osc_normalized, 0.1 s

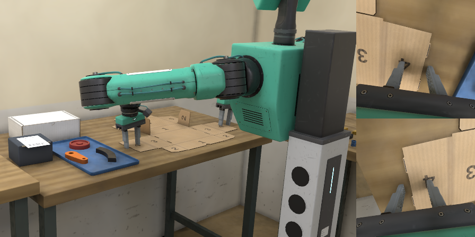R 525 -273 16, 1 11 -99, -1 99 11, 44. L 519 276 15, 0 -11 -99, -1 99 -11, 44. Base. Camera -840 1307 571, 71 -66 -25, -67 -74 5

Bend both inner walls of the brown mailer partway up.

[0.000, 0.000, 0.000, 0.000, 0.000, 0.000, 0.20, 0.000, 0.000, 0.000, 0.000, 0.000, 0.000, 0.20, 0.000, 0.000, 0.000]
